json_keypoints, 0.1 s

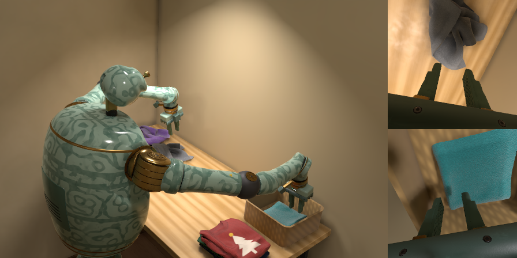R 664 -382 103, 17 1 -99, -6 100 0, 30. L 607 338 167, 23 8 -97, 97 10 24, 35. Base. Camera -548 -1109 1041, 60 68 -42, 76 -64 6
{"right": {"points": [643.5, -382.6, 221.2, 665.2, -406.9, 103.0, 662.3, -356.9, 102.8]}, "left": {"points": [578.8, 328.8, 283.8, 633.5, 340.7, 174.1, 580.0, 335.3, 160.8]}, "base": [0.0, 0.0, 0.000]}

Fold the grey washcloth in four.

{"right": {"points": [642.1, -382.2, 231.0, 663.2, -406.4, 112.7, 659.3, -356.4, 112.4]}, "left": {"points": [586.5, 321.7, 274.3, 641.9, 332.0, 164.8, 588.1, 333.6, 151.7]}}
